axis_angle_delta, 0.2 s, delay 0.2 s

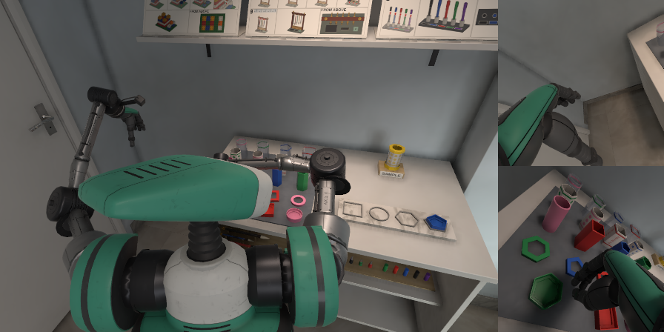R 575 -29 74, -1 0 -100, 88 -47 -1, 1, tips 15 40 124, 24 55 126, 6 56 126, -10 40 64, -22 39 58. L 669 328 286, 0 0 -100, -100 0 0, 96, tips 15 12 123, 21 -106 124, 4 -106 125, -13 -107 122, -28 -104 102. Base. Camera -237 -103 784, 81 2 -59, -1 -100 -5

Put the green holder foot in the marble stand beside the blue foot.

right position: 0.7 3.7 -1.6; rotation: 0.00 0.02 -1.00 9.6; gripper: 6.9; thumb: 0.0 -3.5 0.0; index: 0.0 3.4 -0.1; middle: 0.1 3.3 0.0; ring: 0.0 0.0 0.2; little: 0.0 0.0 0.2
left position: 0.0 -0.1 0.0
base: 0.0 0.0 0.0
